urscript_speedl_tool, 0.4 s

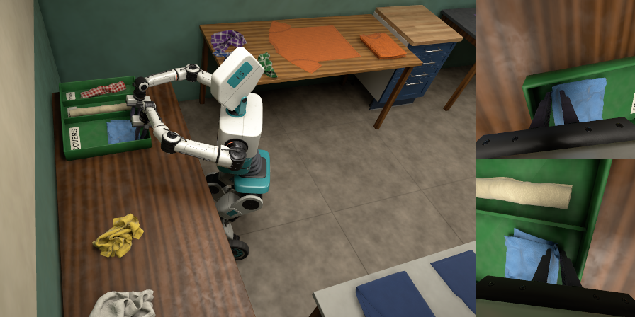R -417 1572 1630, -20 97 -11, 92 23 33, 22. L -366 1570 1490, -26 96 5, -91 -23 -33, 22. Base. Camera 1606, 9 74 66, 99 -12 0

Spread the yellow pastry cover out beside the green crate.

speedl(in_tool([-0.003, 0.007, -0.049, -0.20, 0.00, 0.00]), a=5) # right
rq_move(210) # right
speedl(in_tool([-0.007, -0.008, -0.049, 0.18, -0.01, -0.03]), a=5) # left
rq_move(210) # left
set_base([0.000, 0.000, 0.000])
